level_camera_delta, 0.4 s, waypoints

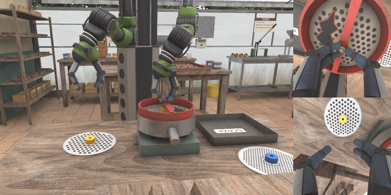R -212 156 765, 0 100 0, 83 0 56, 50, tips 0 -34 146, 12 33 147, -12 33 147. L 74 220 816, 8 100 3, -95 9 -29, 8, tips 0 14 145, 12 -11 146, -12 -10 145. Base. Camera 1189, 0 26 97, 100 0 0

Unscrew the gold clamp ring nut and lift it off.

R500500500500500500501t500500500i500499500m500499500 L501501498498411500492t500491497i500505498m500504498 B500500500
